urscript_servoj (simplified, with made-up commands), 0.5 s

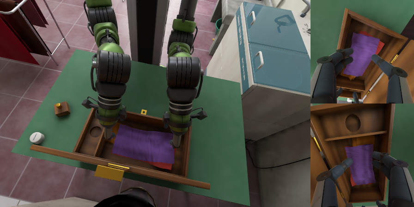R joints -28 42 72 -19 -78 -153, 695 60 127, 1 0 -100, -100 4 -1, 46, tips 0 -32 146, 12 31 147, -12 31 147. L joints 1 30 96 -10 -83 -167, 685 251 141, 7 0 -100, 96 28 6, 43, tips 0 31 146, 12 -29 147, -12 -29 147. Torso joints 556. Base. Camera 860 191 651, -48 -2 -88, -19 98 8
right: servoj([-0.4825, 0.7399, 1.2512, -0.3368, -1.3651, -2.6634])
right: rq_move(162)
right: set_thumb([0.000, -0.032, 0.146])
right: set_index([0.012, 0.031, 0.147])
right: set_middle([-0.012, 0.031, 0.147])
left: servoj([0.0174, 0.5183, 1.6789, -0.1681, -1.4488, -2.9157])
left: rq_move(168)
left: set_thumb([0.000, 0.031, 0.146])
left: set_index([0.012, -0.029, 0.147])
left: set_middle([-0.012, -0.029, 0.147])
set_torso([0.556])
set_base([0.000, 0.000, 0.0000])

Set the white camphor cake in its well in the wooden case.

right: servoj([-0.2747, 0.6970, 1.3226, -0.3371, -1.3537, -2.6773])
right: rq_move(134)
right: set_thumb([0.000, -0.039, 0.145])
right: set_index([0.012, 0.038, 0.147])
right: set_middle([-0.012, 0.038, 0.146])
left: servoj([0.0030, 0.4677, 1.8028, -0.2022, -1.4213, -2.8686])
left: rq_move(155)
left: set_thumb([0.000, 0.034, 0.145])
left: set_index([0.012, -0.033, 0.147])
left: set_middle([-0.012, -0.033, 0.147])
set_base([0.000, 0.000, -0.0001])
